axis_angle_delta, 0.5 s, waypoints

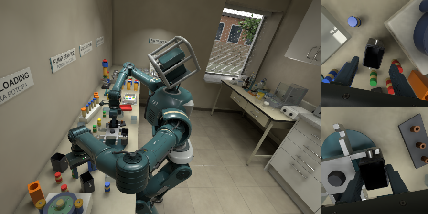R 358 -132 119, 0 0 -100, 2 -100 0, 46. L 421 278 138, -1 -1 -100, 79 62 -1, 61. Base. Camera 218 766 762, -16 -87 -48, -98 10 14

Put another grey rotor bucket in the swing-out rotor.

right position: 0.0 0.0 -1.2; gripper: 4.1
left position: 0.0 0.0 0.0
base: 0.0 0.0 0.0
